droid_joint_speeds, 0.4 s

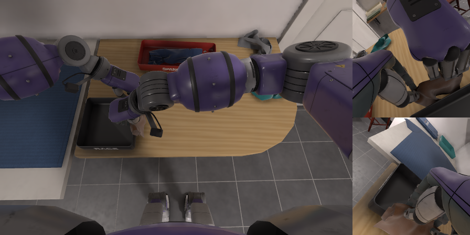R joints 74 14 -101 105 44 -46 10, 298 146 134, 14 1 -99, 0 100 1, 0, tips 15 38 124, 19 53 125, 6 45 62, -10 43 56. L joints 64 54 -77 98 99 -54 -59, 374 146 134, -6 0 -100, 0 100 0, 0, tips 16 -38 124, 18 -54 124, 6 -45 62, -10 -43 56. Torso joints 517. Base. Head 0 66. Camera 89 0 639, 41 0 -91, 0 -100 0

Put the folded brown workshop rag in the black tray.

[-0.05, -0.14, 0.00, -0.16, -0.01, 0.02, -0.01, 1.00, 0.000, 0.000, 0.000, 0.000, 0.000, 0.000, 0.000, 0.000, 0.000, 0.000, 0.000, 0.000, -0.06, 0.06, 0.03, -0.07, 0.08, -0.01, -0.17, 1.00, 0.000, 0.000, 0.000, 0.000, 0.000, 0.000, 0.000, 0.000, 0.000, 0.000, 0.000, 0.000, 0.000, 0.000, 0.000, 0.000, 0.00, 0.00]
